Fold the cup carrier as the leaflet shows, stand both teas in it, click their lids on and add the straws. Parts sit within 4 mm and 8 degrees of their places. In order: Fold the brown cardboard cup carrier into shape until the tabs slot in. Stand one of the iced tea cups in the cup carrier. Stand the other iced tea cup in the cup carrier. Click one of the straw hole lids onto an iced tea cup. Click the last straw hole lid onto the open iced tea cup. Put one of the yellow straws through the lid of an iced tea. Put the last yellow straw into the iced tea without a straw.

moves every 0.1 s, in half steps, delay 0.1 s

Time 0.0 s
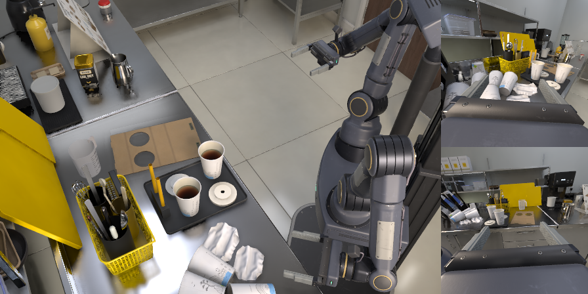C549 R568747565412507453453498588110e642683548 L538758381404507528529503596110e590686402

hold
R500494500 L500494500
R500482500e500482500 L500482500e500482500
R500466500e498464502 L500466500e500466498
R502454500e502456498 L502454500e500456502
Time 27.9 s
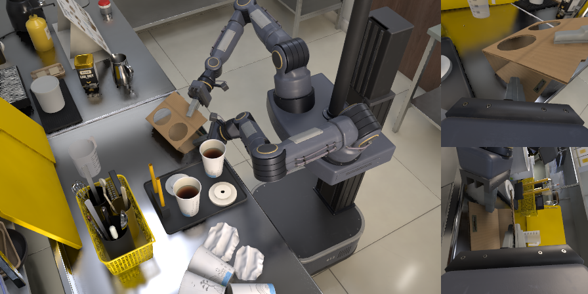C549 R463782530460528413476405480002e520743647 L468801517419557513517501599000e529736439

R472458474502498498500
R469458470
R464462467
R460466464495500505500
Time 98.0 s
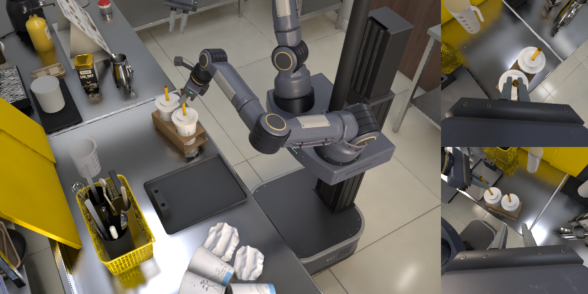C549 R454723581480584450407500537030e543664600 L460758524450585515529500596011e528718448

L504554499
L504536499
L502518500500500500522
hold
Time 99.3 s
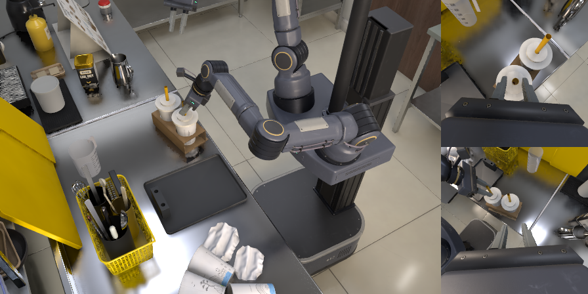C549 R454723581480584450407500537030e543664600 L461761523450585515529500596033e529718446

L537426480
L547434466500500500527
L561442450
L572452440e551476437
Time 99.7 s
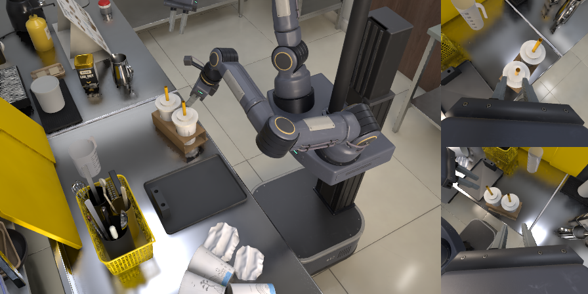C549 R454723581480584450407500537030e543664600 L471747517450585515529500596033e536710439

L575458436e556482434
L569462438e558484442
L553472453
L536482470
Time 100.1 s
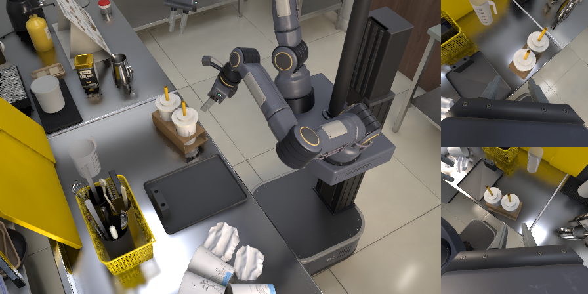C549 R454723581480584450407500537030e543664600 L485739504449585515529500596060e548706427

L518492485
hold
hold
hold
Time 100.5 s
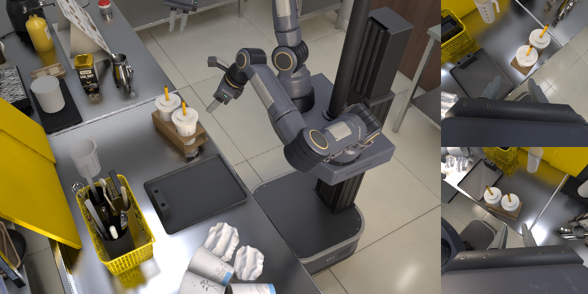C549 R454723581480584450407500537030e543664600 L487738502450585515529500596060e550706425

L504498499
hold
hold
hold
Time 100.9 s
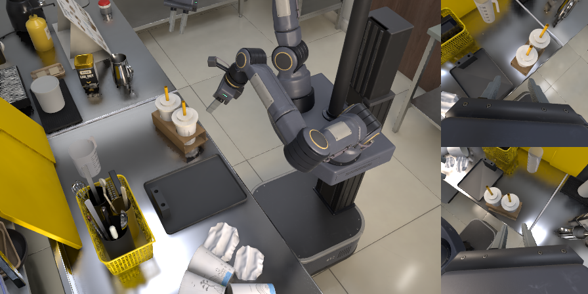C549 R454723581480584450407500537030e543664600 L487738502450585515529500596060e550706425

hold
hold
hold
hold
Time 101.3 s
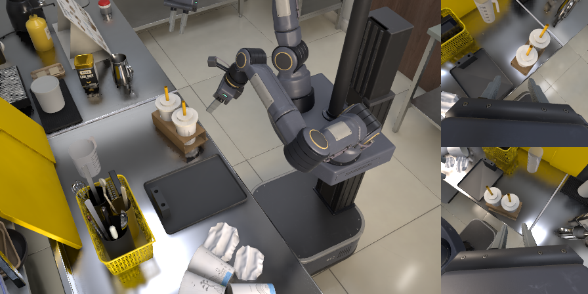C549 R454723581480584450407500537030e543664600 L487738502450585515529500596060e550706425

done
